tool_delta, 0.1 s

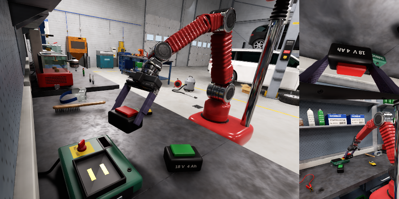R -69 230 485, -40 78 -49, 77 -1 -64, 110. Camera 358, 2 32 95, 100 -7 0

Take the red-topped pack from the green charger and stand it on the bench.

R534486501497500497482
